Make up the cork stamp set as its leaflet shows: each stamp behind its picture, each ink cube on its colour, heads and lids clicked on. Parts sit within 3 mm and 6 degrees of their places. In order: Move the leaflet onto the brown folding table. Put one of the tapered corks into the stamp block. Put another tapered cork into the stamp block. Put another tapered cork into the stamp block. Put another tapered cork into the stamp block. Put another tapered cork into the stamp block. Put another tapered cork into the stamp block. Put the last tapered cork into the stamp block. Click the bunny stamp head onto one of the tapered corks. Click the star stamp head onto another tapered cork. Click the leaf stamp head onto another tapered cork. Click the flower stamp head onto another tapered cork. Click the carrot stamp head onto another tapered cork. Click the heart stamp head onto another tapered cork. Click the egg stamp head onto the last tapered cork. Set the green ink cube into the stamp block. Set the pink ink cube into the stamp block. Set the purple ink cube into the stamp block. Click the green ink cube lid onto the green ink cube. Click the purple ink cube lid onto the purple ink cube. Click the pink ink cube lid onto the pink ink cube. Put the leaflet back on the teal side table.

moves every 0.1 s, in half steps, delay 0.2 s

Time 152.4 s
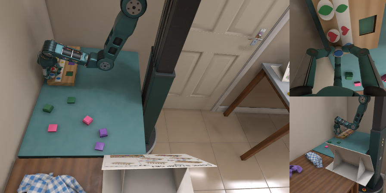C549 R392710452499600500579501438022t500482651i518510651m483510651e470666447

R500506498t500505498i493496497m507496497
R500502498t500499500i500500501m500500501
R500498500t500499500i501500500m499500500
R500494500t500499500i501501500m499501500
R502490499t500498499i501501499m499501499
R509474490500498500500t500493500i505503500m495503500
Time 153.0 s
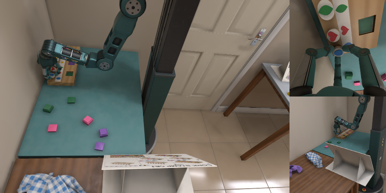C549 R392710452500600500579500438027t500480652i520511652m481511652e470666447

R517462475500494500500t500485500i511506500m488507500
R529470450500486500500t500482501i515509501m485509501
R541488428500478500500t500485501m487507501
R541508403500472500500
R535522387500470498500
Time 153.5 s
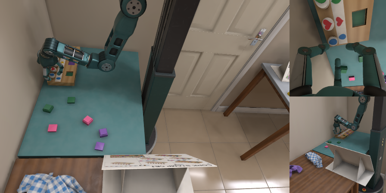C549 R397703444500600500583500444057t500463652i532518652m469518652e472667446

R521528379500468498500
R504528379498468500500
R490526388498472500500
R481526406498476500500
R481528435498484500500
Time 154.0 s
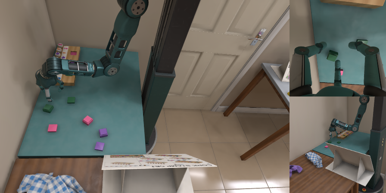C549 R403709413500600501596500471068t500458653i536521652m464521653e477668439

R487526462498490500500
R492514483
hold
hold
R500500500
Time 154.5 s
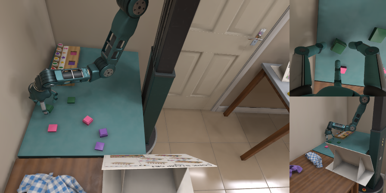C549 R400715400501600501598500482068t500458653i536521652m464521653e472665433

R500502500t500503500i498499500m503498500
R500514502t500509500i493496500m508496500
R499526504500502502500t500512500i490494500m511494500
R500526502t500512500i490494500m511494500
R500518500t500505500i496498500m504498500
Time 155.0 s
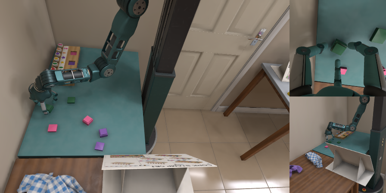C549 R400717400500600500598500481058t500463653i532519652m468518653e472665433

R500510500t500504499i495497499m506497498
R500506500t500507497i489494496m511494495
R500504500t500511495i483490493m517490492
R501500502
R503488513500506500500t500507497
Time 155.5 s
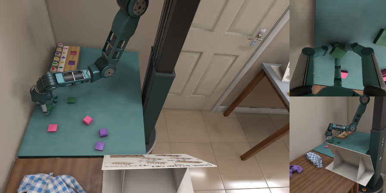C549 R400720400500600500598500480040t500475651i527515652m475515652e472665433

R505476528500516500500i484491493
R511470552500530500500
R517470579500544500500
R520470598500556500500t500506498
R523470613500564498500
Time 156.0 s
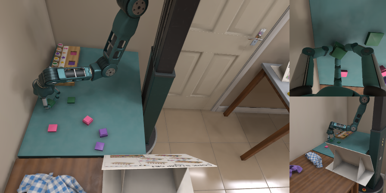C549 R402715409499600500593500464039t500476650i526515652m475514652e474666436

R525474620500568498500
R525480620500568498500
R525490620502568499500i484491493
R524496618502566499500
R523502605502560499500m516492493
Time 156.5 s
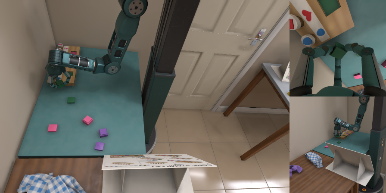C549 R408708440500600499556499417039t500476650i526515652m475514652e479668444

R518506589502552500500i484492493m516492493
R513508563502536500500i484492493m516492493
R507506537502522499500i484492493m516492493
R502504517i483492493m516492493
Ri483492493m517492493
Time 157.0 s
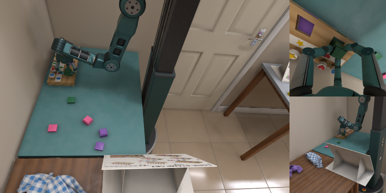C549 R413710464499600499513499401039t500476650i526515652m475514652e479669449

Ri483492493m517492493
R500500500500500500500i483492493m517492493
Ri483492493m517492493
R502506500498498501500i483492493m517492493
R503512503498496501500i483492493m517492493
R503514503i483492493m517492493
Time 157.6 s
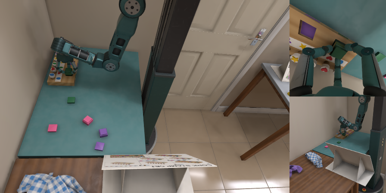C549 R413710465500600500511500401039t500476650i526515652m475514652e478669450

R500514500i483492493m517492493
R500512500i483492493m517492493
R500512500i483492493m517492493
R500508500i483493493m517492493
R500504500i483493494m517492493
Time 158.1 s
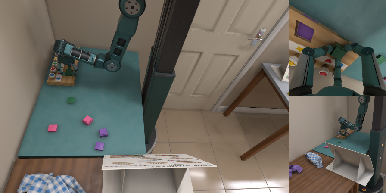C549 R413714466499600499512499401039t500476650i526515652m475514652e480669450

Ri483493494m517492493
Ri483493494m517493493
Ri483493494m517493493
Ri483493494m517493493
Rt500504499i487495496m513495496
Rt500501500i496498499m504498499
Rt500499500i501500500m499500500
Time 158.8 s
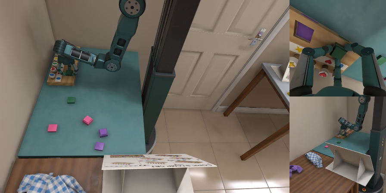C549 R413714466499600499512499401039t500476650i526515652m475514652e480669450

R500502500
R500500498t500498500i502501500m499501500
R500498498t500498500i502501500m498501500
R500492498500498500500t500493500i505503500m495503500
R504474491500496500500t500486501i510506500m490506500
R511460480502490499500t500487501i508505500
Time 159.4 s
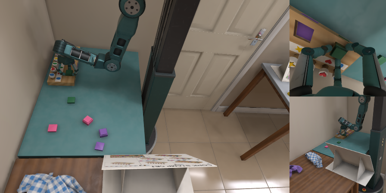C549 R413714465499600499512499401044t500473651i529517652m473516652e480669450

R523466458502478499500t500491501i504502500
R533480434500466500500i501501501
R545492412500456500500
R550500401500450500500
R553506396498446500500t500499500
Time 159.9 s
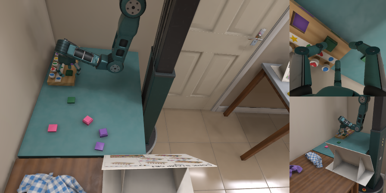C549 R417707459500600500525500403068t500459652i537521652m463521652e485670448

R554508394498444500500
R554508394498446500500
R554506394498446500500
R554508394499446498500
R554512394499446498500
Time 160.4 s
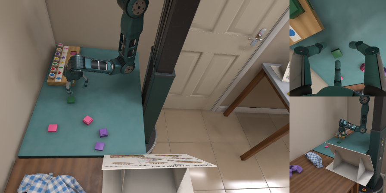C549 R431707431499600501567501426069t500458652i537521653m463521652e498671450

R554516392498446500500
R552516394496446499500
R547516407497452497500
R539516421499460498500
R527518445498472500500
